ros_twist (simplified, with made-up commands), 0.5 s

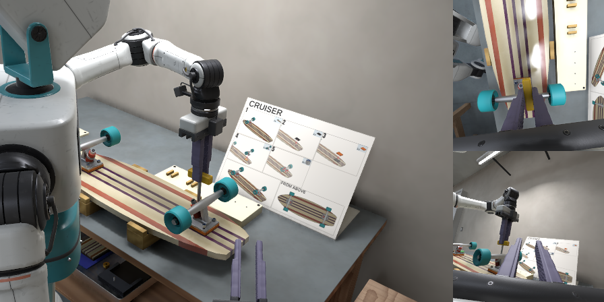R 449 -179 190, 28 88 37, 95 -30 0, 30. L 427 115 191, 0 0 -100, 78 63 0, 17. Base. Camera 151 -827 748, 30 84 -44, 95 -30 8

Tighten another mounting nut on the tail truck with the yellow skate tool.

right_twist: {linear: {x: 0.000, y: 0.000, z: 0.000}, angular: {x: 0.00, y: 0.00, z: 0.00}}
right_gripper: {position: 0.030}
left_twist: {linear: {x: 0.000, y: 0.000, z: 0.000}, angular: {x: 0.00, y: 0.00, z: -0.15}}
left_gripper: {position: 0.057}
cmd_vel: {linear: {x: 0.000, y: 0.000}, angular: {z: 0.000}}
